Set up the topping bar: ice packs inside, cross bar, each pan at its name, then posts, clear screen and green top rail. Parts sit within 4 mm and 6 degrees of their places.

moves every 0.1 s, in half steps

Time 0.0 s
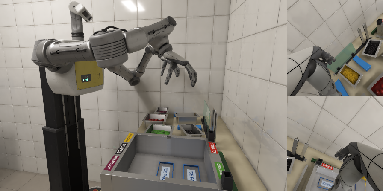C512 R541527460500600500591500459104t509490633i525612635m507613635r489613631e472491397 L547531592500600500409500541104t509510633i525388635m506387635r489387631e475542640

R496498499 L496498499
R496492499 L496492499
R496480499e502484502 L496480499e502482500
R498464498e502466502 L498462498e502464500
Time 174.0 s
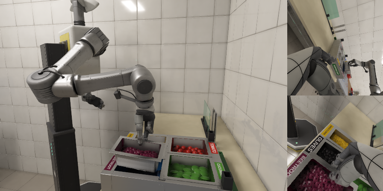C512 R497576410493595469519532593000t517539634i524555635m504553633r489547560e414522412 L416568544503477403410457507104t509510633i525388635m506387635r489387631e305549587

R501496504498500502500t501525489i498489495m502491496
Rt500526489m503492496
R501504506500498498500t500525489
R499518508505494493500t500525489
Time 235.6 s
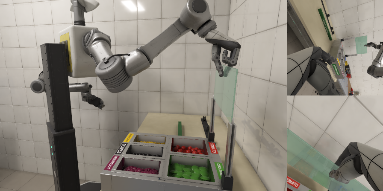C512 R571512413501600495598498479000t517543634i518557635m507549568r489547560e474512410 L416568544503477403410457507104t509510633i525388635m506387635r489387631e305549587

R499494504t503532484
R498482502t503532484
R498470500t503532484
R498476498t503532484
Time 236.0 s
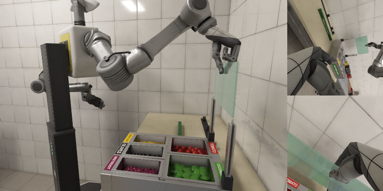C512 R571509413500600494598498479000t517543634i518557635m507549568r489547560e475511410 L416568544503477403410457507104t509510633i525388635m506387635r489387631e305549587

Rt503532484
Rt503532484
Rt503532484
Rt503532484
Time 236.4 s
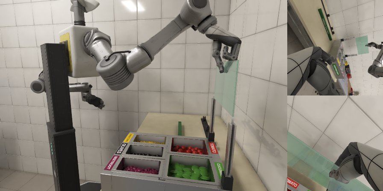C512 R571509413500600494598498479000t517543634i518557635m507549568r489547560e475510410 L416568544503477403410457507104t509510633i525388635m506387635r489387631e305549587

Rt503532484
Rt503532484
Rt503532484
Rt503532484
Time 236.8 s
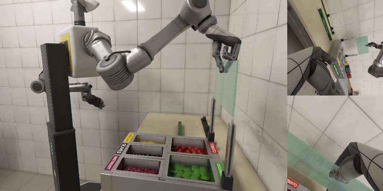C512 R571509413500600494598498479000t517543634i518557635m507549568r489547560e475510410 L416568544503477403410457507104t509510633i525388635m506387635r489387631e305549587

R497496505t503532484
R497498507t503533484
R497504507t503533484
R497512505t502532484
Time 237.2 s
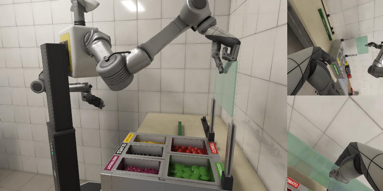C512 R570510413500600494598498479000t517543634i518557635m507549568r489547560e475511410 L416568544503477403410457507104t509510633i525388635m506387635r489387631e305549587

R499516504t502532484
R499514506t502533484
R499508506t502533484
Rt502533484
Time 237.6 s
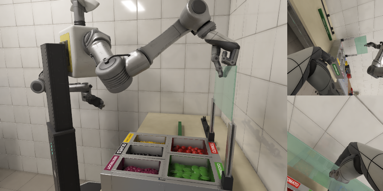C512 R571513414500600494598498479000t517543634i518557635m507549568r489547560e474513410 L416568544503477403410457507104t509510633i525388635m506387635r489387631e305549587

Rt502533484
Rt502533484
Rt502533484
R498498502t502533484
Rt502533484
R498504502t502533484
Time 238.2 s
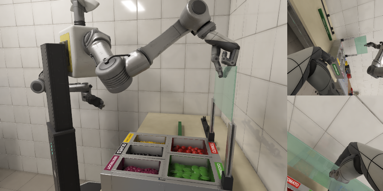C512 R571513414500600494598498479000t517543634i518557635m507549568r489547560e474513410 L416568544503477403410457507104t509510633i525388635m506387635r489387631e305549587

R498512500t502533484
R498512500t502533484
R498504502t502533484
Rt502533484
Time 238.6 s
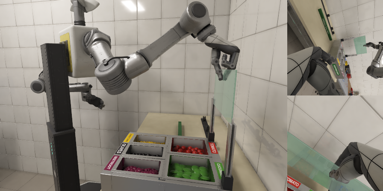C512 R571516414500600494598498479000t517543634i518557635m507549568r489547560e473514411 L416568544503477403410457507104t509510633i525388635m506387635r489387631e305549587

Rt502533484
Rt502533484
R496506499502498500500t502533484
R495516497504498499500t502533484
R495532491506500499500t502533484
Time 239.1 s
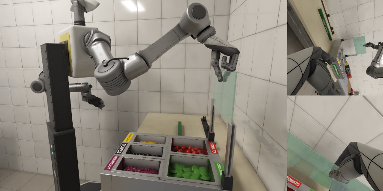C512 R570518413500600495598499480000t517543634i518557635m507549568r489547560e473515411 L416568544503477403410457507104t509510633i525388635m506387635r489387631e305549587

R494544489510500497500t502533484e476528504
R495560491t502533484
R495570497t502533484
R496578501t502533484
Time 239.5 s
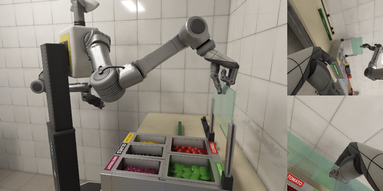C512 R570530411502600500598498480000t517543634i518557635m507549568r489547560e468522412 L416568544503477403410457507104t509510633i525388635m506387635r489387631e305549587

R499582504t502533484
R498580502t502533484
R498572502t502533484
R498554502t502533484
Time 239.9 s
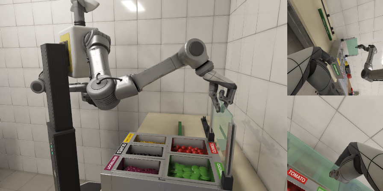C512 R570547412502600500598498480000t517543634i518557635m507549568r489547560e463530416 L416568544503477403410457507104t509510633i525388635m506387635r489387631e305549587

R498534502t502533484
R498512502t502533484
R496502503t502533484
Rt502533484
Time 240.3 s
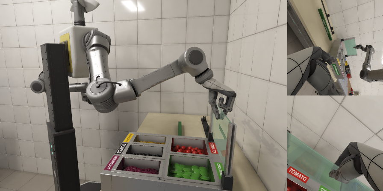C512 R570552412502600500598498479000t517543634i518557635m507549568r489547560e462533417 L416568544503477403410457507104t509510633i525388635m506387635r489387631e305549587

R498496502t502533484
Rt502533484
Rt502533484
R498498502t501522490i504480491
Rt500505498i501495498
Rt500499500i500501500
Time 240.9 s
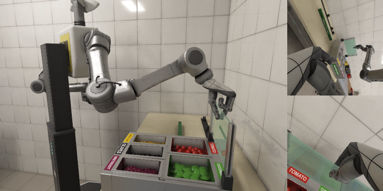C512 R570552412502600500598498479000t517543634i518557635m507549568r489547560e462533417 L416568544503477403410457507104t509510633i525388635m506387635r489387631e305549587

hold
hold
Rt500500499i500501500
Rt500497500i500503500
Rt499492499i499508499m500499505r500498504
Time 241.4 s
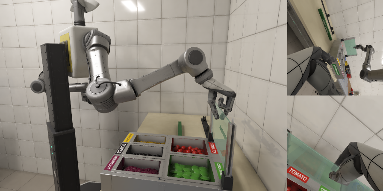C512 R570552412502600500598498480000t517539634i518561635m507549568r489547561e462533417 L416568544503477403410457507104t509510633i525388635m506387635r489387631e305549587

Rt498490500i498511500r500499506
Rt499491500i499510500m500499508r500499506
Rr500499506
Ri500502500m499501504
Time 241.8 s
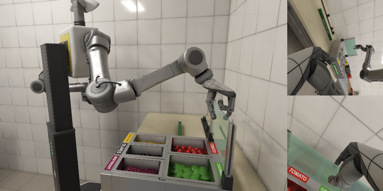C512 R570552412502600500598498480013t515530634i517572635m507547576r489544569e462533417 L416568544503477403410457507104t509510633i525388635m506387635r489387631e305549587

Rm499500502r500499503
Rm500499504r500499502
R498490502m500499504
R498470500m500500504
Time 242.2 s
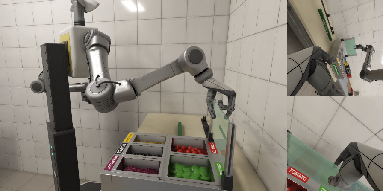C512 R570551412502600500598498480014t515529634i517572635m507546580r489543571e462533417 L416568544503477403410457507104t509510633i525388635m506387635r489387631e305549587

R500448500
R500432502m500501500
R499434504
R498458502
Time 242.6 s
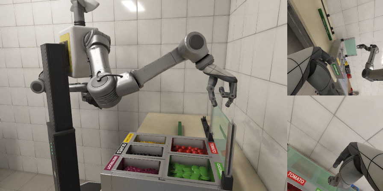C512 R570539412502600499598498479014t515529634i517572635m507547580r489543571e465527414 L416568544503477403410457507104t509510633i525388635m506387635r489387631e305549587

hold
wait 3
Ri500501500
Rt499494501i500508502m500500506
Rt497482502i500521502m499505526
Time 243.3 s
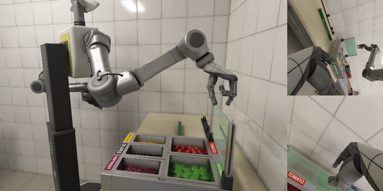C512 R570538412502600500598498480017t515528634i517574636m507547582r489543571e465527414 L416568544503477403410457507104t509510633i525388635m506387635r489387631e305549587

Rt495473501i506532500m498530547
Rt495471499i507527499m497553546
Rt497477497m500552526
Ri504509498m503533506
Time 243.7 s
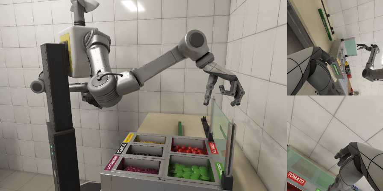C512 R570538412502600500598498480090t509495634i523608636m504595635r489543571e465527414 L416568544503477403410457507104t509510633i525388635m506387635r489387631e305549587

Rm503518500
Ri502503499
R499492504
R498476510
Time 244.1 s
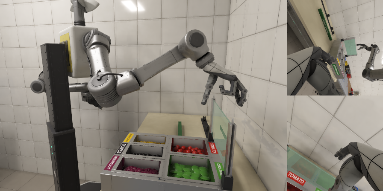C512 R570538412502600500598498480104t509490633i526612635m507612635r489543571e465526414 L416568544503477403410457507104t509510633i525388635m506387635r489387631e305549587

R496462525t501504501i500496501m500497500
R492458558t501508501i500492501m500494500
R489464589t502510500i500490500m500491500
R488476607t502510500i500490500m500490500
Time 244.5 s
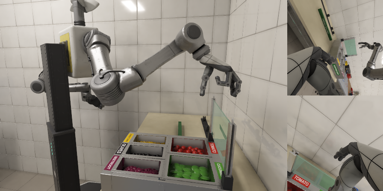C512 R569531422502600499598498479091t510498634i526604636m507606635r489543571e468525414 L416568544503477403410457507104t509510633i525388635m506387635r489387631e305549587

R486490613t502510500i500490500m500489500
R487500615t502510500i500490500m500489500
R487504615t502511500i500489500m500489500
R485508615502498502500t502511500i500490500m500489500
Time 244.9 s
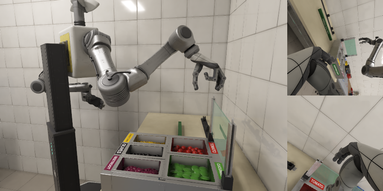C512 R566530442502600499598497479068t512509634i526593636m507594635r489543571e473527417 L416568544503477403410457507104t509510633i525388635m506387635r489387631e305549587

R485510615t502510500i500489500m500489500
R485512615t501509500i500495500m500490500e542502522
R487510615t500502500i500495500m500495500e546476509
R485512615t500502500i500497500m500497500e552468509
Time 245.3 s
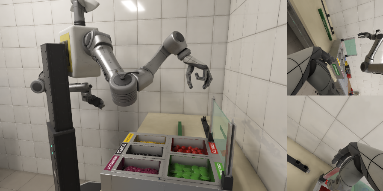C512 R563533469502600499598498480044t514521634i526581636m507580635r489543571e482527421 L416568544503477403410457507104t509510633i525388635m506387635r489387631e305549587

R484516613e558456508
R484522612502500502500t500509499i500495499m500495499r500500498e561464519
R486528609t500501500i500499500m500499500r500501500e564488537
R486538607502498502500i500501500m500501500r500500501
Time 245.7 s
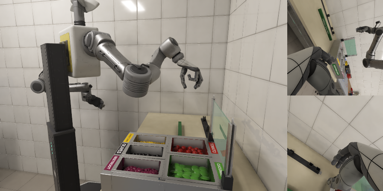C512 R560537492501600499598498479035t514525634i526577635m507577635r489543570e495520425 L416568544503477403410457507104t509510633i525388635m506387635r489387631e305549587

R487552603t500497500i500502500r500500501
R487564593t500499500m500501500
R488576583
R488586570502498502500
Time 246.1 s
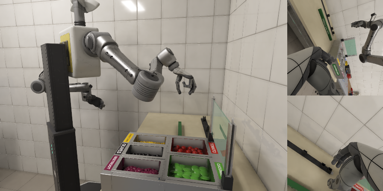C512 R559548509501600499598499480040t514523634i526578635m507579635r489543571e503529438 L416568545503477403410457507104t509510633i525388635m506387635r489387631e305549587

R490596558
R490602544e482546531
R491606536e477542524
R494608527e472540518
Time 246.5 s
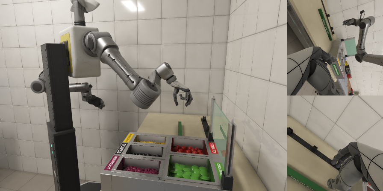C512 R557571521500600500598500481040t514523634i526579635m507579635r489543571e500539445 L416568545503477403410457507104t509510633i525388635m506387635r489387631e305549587

R495612519e463548522
R496612513e457550521
R495610509e460542518
R497596505500500500500
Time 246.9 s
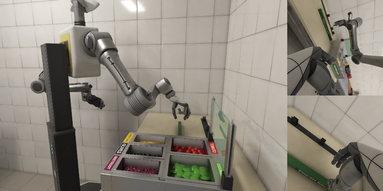C512 R557594525500600500598500481040t514523634i526579635m507579635r489543571e493548450 L416568545503477403410457507104t509510633i525388635m506387635r489387631e305549587

R496580501
R497552496
R497528496
R498510498
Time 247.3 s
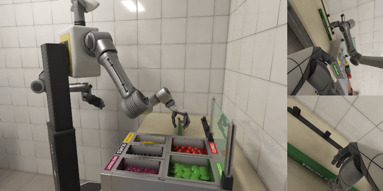C512 R556607525499600499598501481040t514523634i526579635m507579635r489543571e490552452 L416568545503477403410457507104t509510633i525388635m506387635r489387631e305549587

hold
hold
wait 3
R500498498
hold
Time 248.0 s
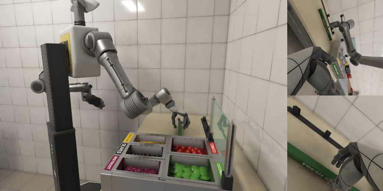C512 R556607525499600500598501481040t514523634i526579635m507579635r489543571e489552452 L416568545503477403410457507104t509510633i525388635m506387635r489387631e305549587

hold
hold
R498508500
R498520500
R498530500
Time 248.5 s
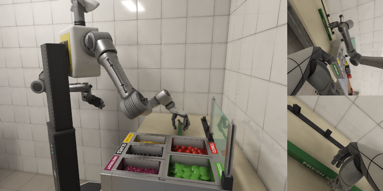C512 R556609525499600500598501481040t514523634i526579635m507579635r489543571e489552452 L416568545503477403410457507104t509510633i525388635m506387635r489387631e305549587

R498534500t500501500i500499500m500499500
R498532500t501504500i500496500m500495500e496504503
R498524498
R498514498t501504500i500496500m500495500
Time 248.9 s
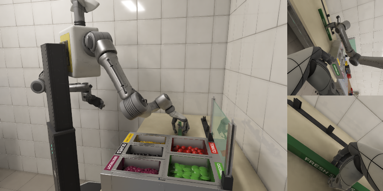C512 R557616525499600500598501481032t515526634i526575635m507574635r489543571e488553453 L416568545503477403410457507104t509510633i525388635m506387635r489387631e305549587

R498506500t500503500i500496500m500495500
Rt500503500i500496500m500495500
Rt500503500i500496500m500495500
R498498500t500503500i500496500m500495500
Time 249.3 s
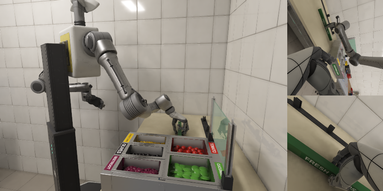C512 R557617525499600500598501481024t515529634i526570635m507569635r489543571e488554454 L416568545503477403410457507104t509510633i525388635m506387635r489387631e305549587

Rt500503500i500496500m500495500
Rt500503500i500496500m500495500
Rt500499500i500495500m500500499
Ri500495500m500501499
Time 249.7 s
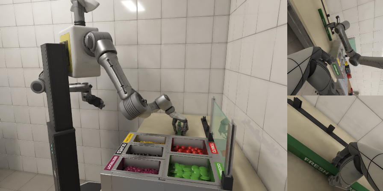C512 R556617525499600500598501481020t515529634i526565636m507566635r489543571e488554454 L416568545503477403410457507104t509510633i525388635m506387635r489387631e305549587

Rt500504499i500499499m500497499
Rt501515497i499496498m499492498r500500498
Rt502523493i498493497m499489496r500500497
R498494500t502524493i498490497m499489496r500500497
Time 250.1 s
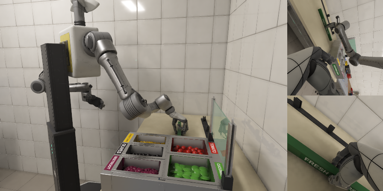C512 R556617525499600500598501481017t516532634i525565635m506565635r489543569e488554454 L416568545503477403410457507104t509510633i525388635m506387635r489387631e305549587

R498478500t502523493m500488495r500500497
R500456498t502522493r500500497
R500426498t502521493r500500497
R499402496t502522493r500500497e523472478
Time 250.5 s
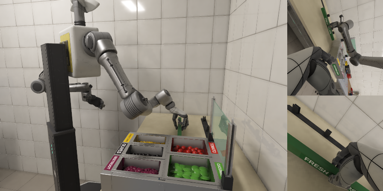C512 R557609525499600500598501481017t516532634i525565635m508565636r489544566e489552452 L416568545503477403410457507104t509510633i525388635m506387635r489387631e305549587

R499386492t502522493r500501497e529466476
R500382486t502522493r500501497e529464476
R501382482t502522493e529462476
R502382475t502522493r500501498e529460476
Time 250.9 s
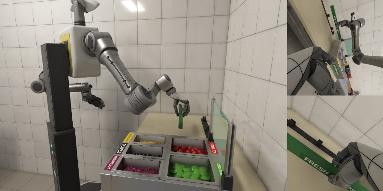C512 R557583521500600500598500481017t516532634i525565635m508565636r489545562e494545447 L416568545503477403410457507104t509510633i525388635m506387635r489387631e305549587

R501386467t502522493e526456472
R502388459t502522493r500501499e521452467
R505392449t502522493m498487494r499502499e516448461
R505398441t502521493e509446454
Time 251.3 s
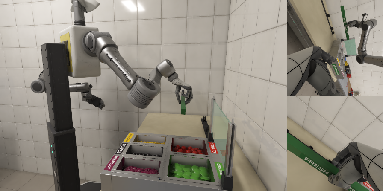C512 R558561512500600500598500481017t516532634i525565635m507565636r489547560e498536440 L416568545503477403410457507104t509510633i525388635m506387635r489387631e305549587

R506406428500502500500t502522493e498442446
R508418416t502522493
R509430408t501522493
R508440402t501522493
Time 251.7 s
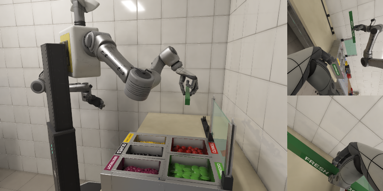C512 R561546495499600501598501480017t516532634i525565635m506565635r488547560e495524428 L416568544503477403410457507104t509510633i525388635m506387635r489387631e305549587

R509450396t501522493
R510460391t501522493
R510466389t501521493
R510470389t501521493
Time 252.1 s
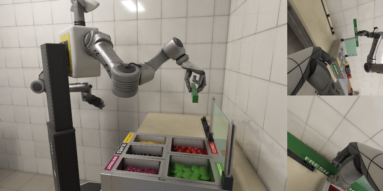C512 R563538472499600501598501481017t516532634i525565635m506565635r488547560e483519417 L416568544503477403410457507104t509510633i525388635m506387635r489387631e305549587

R512474389t501522493
R512474389t501522493
R510474389t501521493
R510474389t501521493
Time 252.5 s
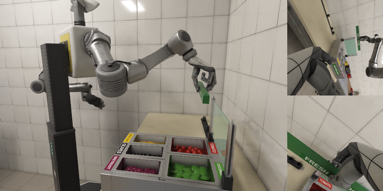C512 R565534452499600501598501480017t516532634i525565635m506565635r488547560e472517411 L416568544503477403410457507104t509510633i525388635m506387635r489387631e305549587

R510476389t500521493
R512476389498502500500t500521493
R512478389t500521493e480480485
R511482395t500521493e482480487
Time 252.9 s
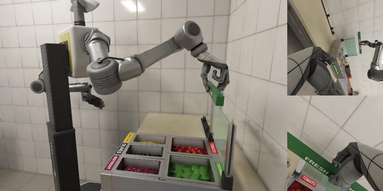C512 R568529426499600501598501480017t516532634i525565635m506564635r488547560e466514408 L416568544503477403410457507104t509510633i525388635m506387635r489387631e305549587

R509490410t500521493e489486492
R508498428t500521493e491494495
R504504457t500521493e494500499
R501508480t500521493e498502500
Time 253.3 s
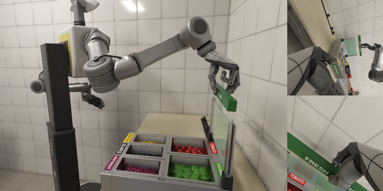C512 R570529412499600501598501480017t516532634i525565635m506564635r488547560e465512407 L416568544503477403410457507104t509510633i525388635m506387635r489387631e305549587

Rt500521493e496502501
Rt500521493
Rt499521493
R498498502t499521493
Rt499521493
Rt499521493
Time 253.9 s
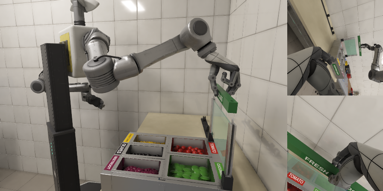C512 R570530412499600500598501480017t516532634i525565635m506564635r488547560e464512407 L416568544503477403410457507104t509510633i525388635m506387635r489387631e305549587

Rt499521493
R499496504t499521493
Rt499521493m500487493
Rt499521493
Rt499521493
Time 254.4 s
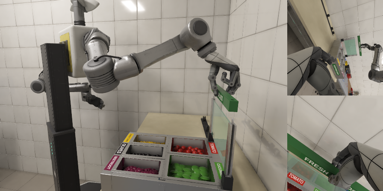C512 R570530412499600500598501480017t515532634i525565635m507564635r488547560e464512407 L416568544503477403410457507104t509510633i525388635m506387635r489387631e305549587

Rt499522493i499491497m499488494
R500502502t499522493
R502510502500496498500t499522493
R502516502t499522493
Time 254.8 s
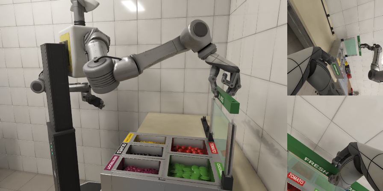C512 R571532412500600500598500481017t515532634i526565635m507564635r488547560e464513407 L416568544503477403410457507104t509510633i525388635m506387635r489387631e305549587

R500518502t498522493
R498518502t498522493
R498518502t498522493
R498516502t498522493
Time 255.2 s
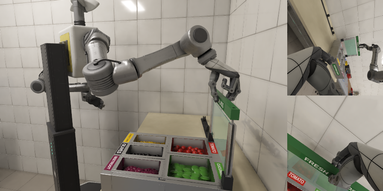C512 R571536412500600500598500481017t515532634i526565635m507564635r488547560e463515408 L416568544503477403410457507104t509510633i525388635m506387635r489387631e305549587

R498514502t498522493
R498512502t498522493
R498510502t498522493
R498506500t498522493
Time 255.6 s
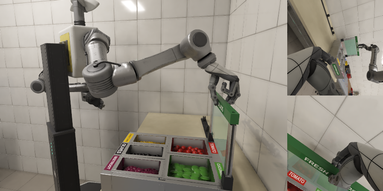C512 R571539412500600500598500481017t515532634i526565635m507564635r488547560e463517408 L416568544503477403410457507104t509510633i525388635m506387635r489387631e305549587

Rt498522493
Rt498522493
Rt498522493
Rt498522493
Rt499511497i499496498m500493497
Rt500501500i500499500m500499500
Rt500499500i500501500m500501500
